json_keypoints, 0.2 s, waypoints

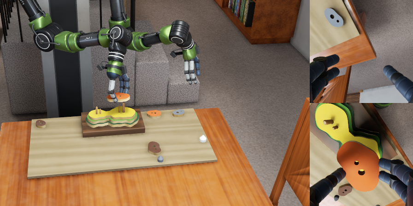R 453 204 157, 8 12 -99, -82 57 0, 50, tips 0 -33 145, 12 34 146, -12 34 146. L 351 544 165, 20 24 -95, -86 51 -5, 71, tips 0 44 145, 12 -43 147, -12 -43 147. Camera 1977 28 1096, -83 17 -54, 18 98 4
{"right": {"points": [442.9, 189.4, 276.2, 481.5, 183.4, 157.4, 423.8, 223.7, 157.5], "thumb": [0.0, -33.3, 144.9], "index": [11.5, 34.5, 146.3], "middle": [-11.5, 34.1, 146.4]}, "left": {"points": [326.5, 514.6, 279.1, 311.9, 566.8, 162.8, 389.7, 520.4, 167.6], "thumb": [0.0, 44.5, 145.4], "index": [11.5, -43.4, 146.6], "middle": [-11.5, -43.1, 146.6]}}

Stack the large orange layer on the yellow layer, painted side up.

{"right": {"points": [456.5, 218.3, 267.4, 481.8, 209.6, 147.2, 429.4, 228.9, 147.7], "thumb": [0.0, -20.0, 142.2], "index": [11.5, 23.5, 144.5], "middle": [-11.5, 23.1, 144.5]}, "left": {"points": [326.4, 514.7, 278.9, 312.2, 566.7, 162.6, 389.5, 520.8, 167.5], "thumb": [0.0, 44.7, 145.4], "index": [11.5, -43.7, 146.7], "middle": [-11.5, -43.4, 146.7]}}
